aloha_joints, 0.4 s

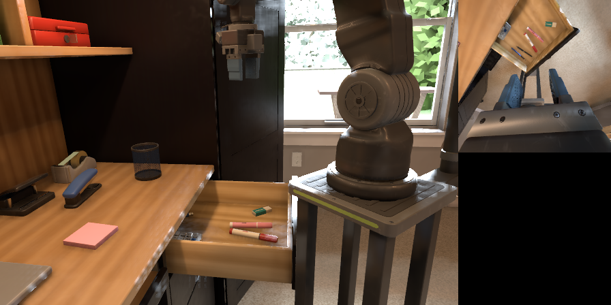R joints -1 10 104 0 65 -9, 389 -45 433, 0 0 -100, 16 -99 0, 49. Camera -276 460 486, 79 -54 -29, -57 -82 -4
[-0.010, 0.181, 1.819, -0.001, 1.142, -0.154, 0.52]

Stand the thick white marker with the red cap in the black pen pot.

[-0.023, 0.229, 2.092, -0.001, 0.821, -0.302, 0.29]
